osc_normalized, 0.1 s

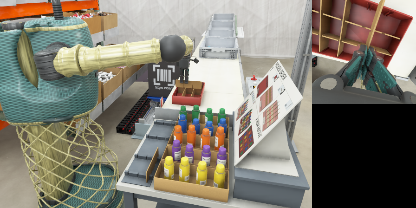R 694 202 127, 0 0 -100, -27 -96 0, 2. Base. Camera 522 -1269 631, -1 91 -41, 100 0 -2

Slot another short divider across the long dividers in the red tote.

[0.012, 0.027, -0.013, 0.000, 0.000, 0.000, 1.00, 0.000, 0.000, 0.000]
